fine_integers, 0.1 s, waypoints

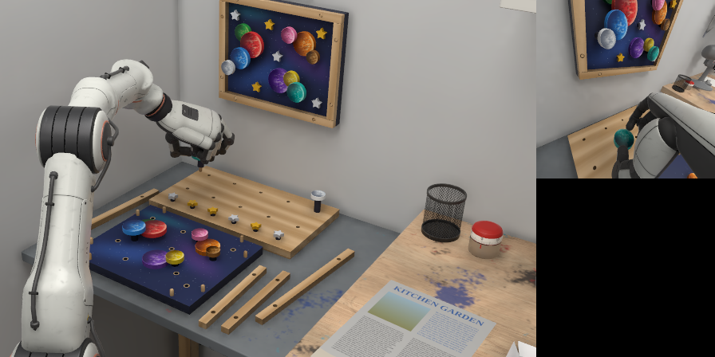R 769 277 138, 35 20 -92, 59 -81 5, 22, tips 24 37 155, 24 96 156, 9 64 89, -14 60 79, -31 60 72. Base. Camera -470 -688 886, 75 47 -46, 55 -84 3
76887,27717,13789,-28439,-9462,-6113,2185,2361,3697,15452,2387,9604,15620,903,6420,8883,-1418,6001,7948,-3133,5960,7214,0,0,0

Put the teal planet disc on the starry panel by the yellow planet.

72173,25216,13977,-29246,-7854,-6051,578,2469,4643,15137,2500,8617,15240,906,6423,8873,-1453,5953,7992,-3023,5865,7252,0,8,2
